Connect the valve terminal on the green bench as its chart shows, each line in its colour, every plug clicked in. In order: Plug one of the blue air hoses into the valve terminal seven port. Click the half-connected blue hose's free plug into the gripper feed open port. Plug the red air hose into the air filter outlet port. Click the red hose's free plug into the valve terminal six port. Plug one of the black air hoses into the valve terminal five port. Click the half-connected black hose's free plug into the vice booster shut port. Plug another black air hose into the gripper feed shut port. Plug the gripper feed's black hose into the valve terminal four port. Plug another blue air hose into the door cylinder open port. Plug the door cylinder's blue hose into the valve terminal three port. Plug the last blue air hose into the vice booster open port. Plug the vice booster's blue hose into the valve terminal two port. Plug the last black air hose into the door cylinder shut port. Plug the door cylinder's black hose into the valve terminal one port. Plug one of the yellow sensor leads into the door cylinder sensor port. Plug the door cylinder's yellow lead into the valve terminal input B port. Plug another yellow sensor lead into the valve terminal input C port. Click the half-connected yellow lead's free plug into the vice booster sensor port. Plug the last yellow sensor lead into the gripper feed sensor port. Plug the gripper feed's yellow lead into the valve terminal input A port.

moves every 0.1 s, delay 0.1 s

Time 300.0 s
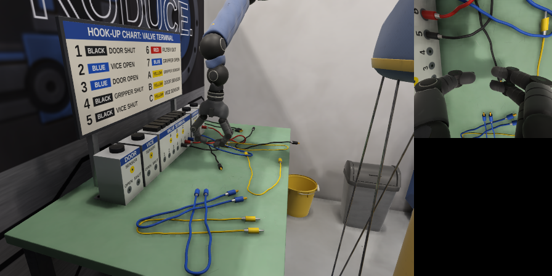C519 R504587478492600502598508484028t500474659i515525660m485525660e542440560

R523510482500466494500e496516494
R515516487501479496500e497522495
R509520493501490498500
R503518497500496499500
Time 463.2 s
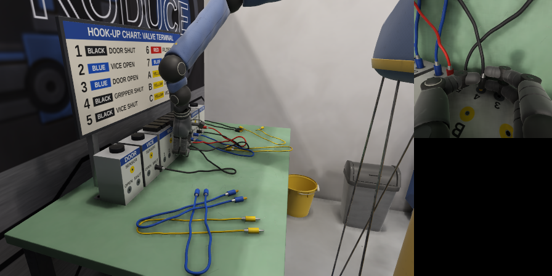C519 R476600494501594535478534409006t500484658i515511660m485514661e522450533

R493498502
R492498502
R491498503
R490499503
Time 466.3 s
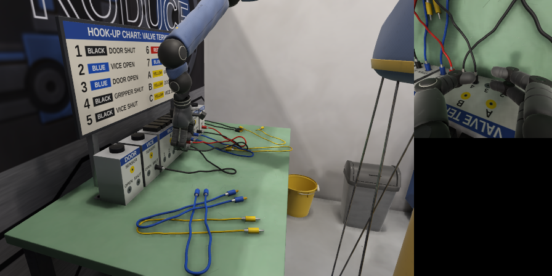C519 R479588481503595530468529410028t500474659i515524660m485525660e521445532

R517498434488525503500e499516495
R517499435488526505500e501518498
R517499435489526506500e500521495
R516500438490523506500e499519493
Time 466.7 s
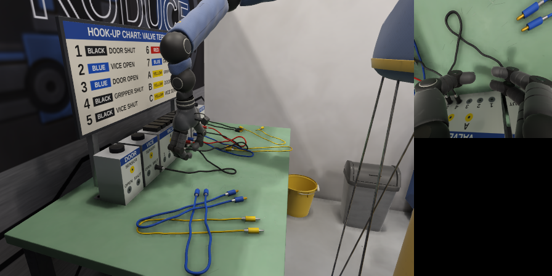C519 R485588457507599515440516421028t500474659i515524660m485524660e520451529

R515503444492518505500
R512513457494513504500
R508522472496508502500
R504524488498503501500
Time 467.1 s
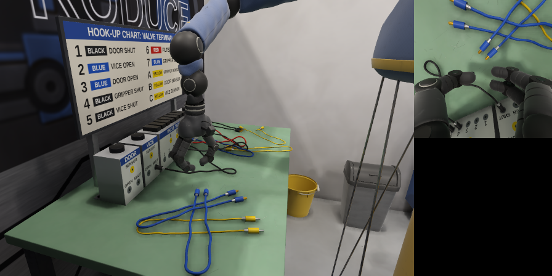C519 R491590431501600502418502443028t500474659i515524660m485524660e518458523

R501518496
R502509499
hold
R501499499
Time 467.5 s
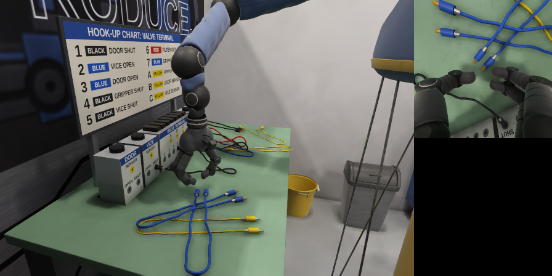C519 R491598428500600500416500445028t500474659i515524660m485524660e518465521

hold
hold
hold
R501491496500501500500
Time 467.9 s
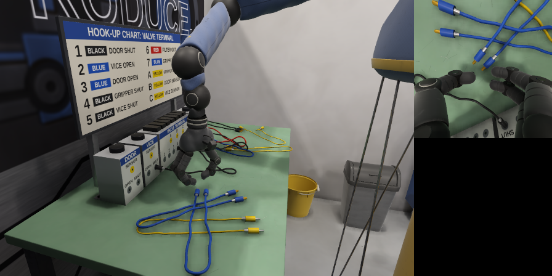C519 R491598428500600500416500445028t500474659i515524660m485524660e518465521

R501485493501503499500e496492496
R501484492502511497500e494492491
R501488492503521495500
R500493490503530493500
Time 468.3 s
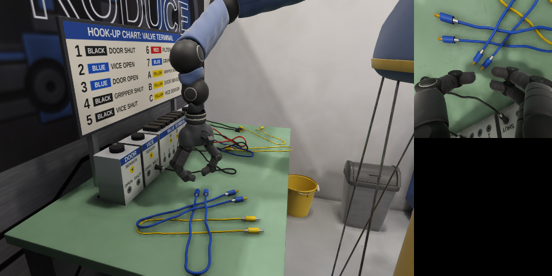C519 R492593426503600501411503455028t500474659i515524660m485524660e517462519

R500498489502533491500
R500503490501527492500
R501508492501517495500e499512490
R501511493501509498500e498508490
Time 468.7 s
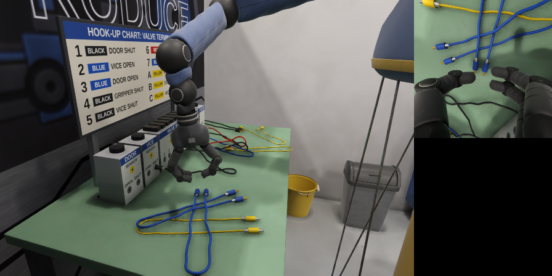C519 R491593422514599501401514492028t500474659i515524660m485524660e516467514

R501511493
R501507495
R501502498
hold
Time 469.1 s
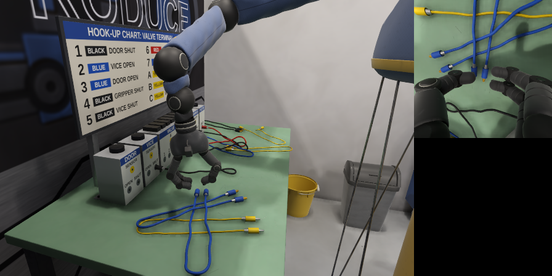C519 R491598420516599500401516500028t500474659i515524660m485524660e515470511

hold
hold
R502505498502504500500
R502513498504507500500
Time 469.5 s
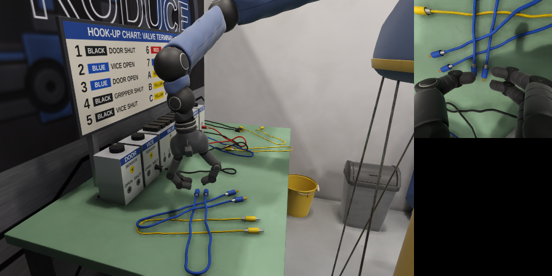C519 R491598420515599500401515501028t500474659i515524660m485524660e515470511

R502518498504507500500
R501517499503504500500
R502515499
R501511499
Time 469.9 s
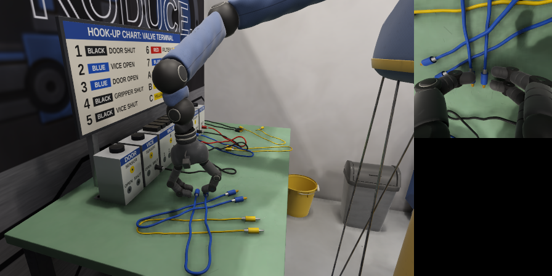C519 R492605419517599504402516509027t500475657i515524660m485524660e515475507

R501508499500500501500
Rt500497504
R502506500t500496505
Rt500495506
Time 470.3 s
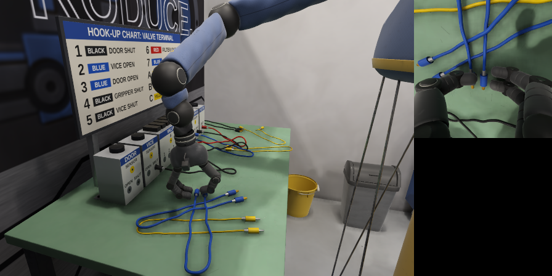C519 R491606419517598504402517509024t500478654i515524660m485524660e515476506

Rt500494507
Rt500493508
Ri500499500m500498500
R503504499t500500505i500495500m500495500
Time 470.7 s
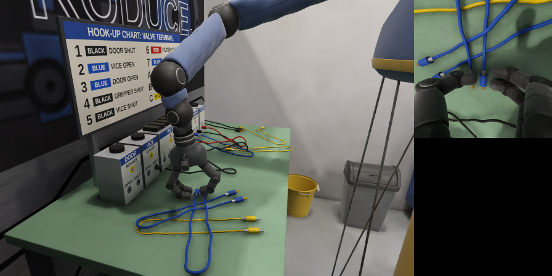C519 R491606419517598503402517509024t500478655i515524660m485524660e515476506

R503503498t500500504m500495500
R503503498t500501503i500495500m500495500
Rt500500503i500495500m500495500
Rt500500503i500495500m500495500
